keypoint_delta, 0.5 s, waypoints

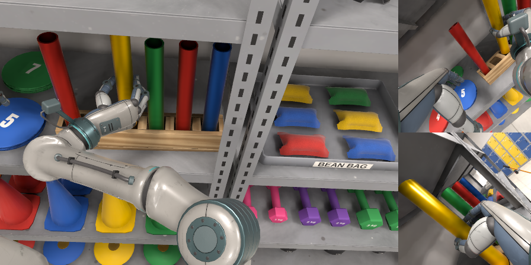R -117 491 539, -1 1 100, 100 -3 1, 31, tips 15 23 122, 21 69 123, 4 69 123, -13 69 119, -28 66 108. L -354 500 413, 0 100 0, -10 0 -100, 93, tips 15 10 122, 21 -103 119, 4 -105 123, -13 -106 119, -28 -102 98. Camera 693, 6 77 64, 100 -8 0

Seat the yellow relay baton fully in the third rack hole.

R500509500515498500486499500t500516496i500491499m500496499r500498500l500499500
